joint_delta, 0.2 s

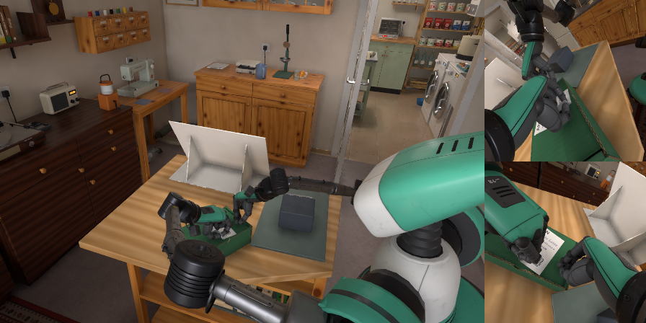R joints 69 35 -60 106 41 -80 68, 564 -52 86, 2 24 -97, 100 -7 1, 0, tips 13 39 122, 23 48 125, 4 47 123, -10 41 60, -22 40 55. L joints 108 24 -119 62 -15 67 87, 554 35 77, -7 -24 -97, 25 94 -25, 0, tips 18 -39 107, 19 -50 108, 6 -45 63, -10 -43 56, -22 -42 51. Torso joints 231. Base. Camera -7 564 791, 59 -64 -49, -72 -69 3

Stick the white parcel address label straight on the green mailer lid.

R494501497500498504502500t500502499i500500500m500503502r500500499l500500500 L503501501498500504501500t503482487i504517486m500500500r500500500l501501500 B500500500
